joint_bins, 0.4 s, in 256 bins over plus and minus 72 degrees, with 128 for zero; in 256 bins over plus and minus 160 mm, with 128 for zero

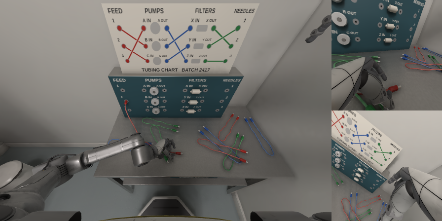R joints 13 112 31 104 -71 91 -152, 411 -384 612, 0 0 -100, 100 0 0, 73, tips 9 -10 133, 17 112 134, 7 47 80, -11 44 71. L joints 27 38 -59 119 -162 46 -94, 416 -52 40, -10 -66 -75, -99 15 0, 17, tips 16 -27 123, 18 -74 124, 7 -47 81, -11 -43 71. Torso joints 787. Base. Head 0 46. Camera 134 -1 687, 69 0 -72, 0 -100 0

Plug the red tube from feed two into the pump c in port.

128 128 128 128 128 128 128 182 128 128 128 128 128 128 128 128 128 128 128 128 119 117 133 118 125 125 117 41 128 128 128 128 128 128 128 128 128 128 128 128 128 128 128 128 128 128
